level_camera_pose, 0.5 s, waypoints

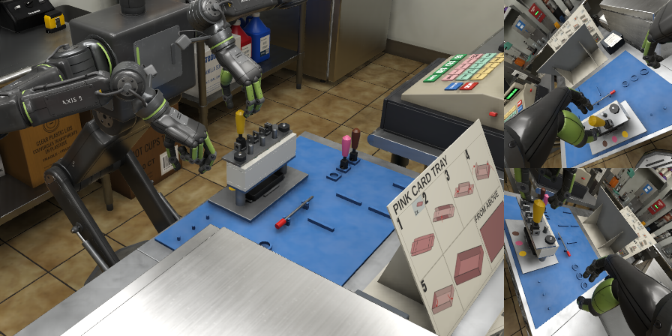R -127 688 1067, 0 100 1, 100 0 -6, 37, tips 15 21 124, 24 73 125, 6 73 126, -10 40 66, -22 39 59. L -26 646 1246, -1 100 6, -82 -5 57, 37, tips 15 -21 125, 24 -72 126, 7 -73 126, -10 -41 65, -21 -39 59. Base. Camera 908, 0 55 84, 100 0 0
R468672517500600501600500494037t500500500i500500500m500500500r500500500l500500500 L494662562499600506418495557037t500500500i500500500m500500500r500500500l500500500 B500500500

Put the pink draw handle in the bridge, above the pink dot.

R469672517500600501600500494037t500499500i500501500m500501500 L511663569499600505418496557038t500501500i500499500m500499500r500501501
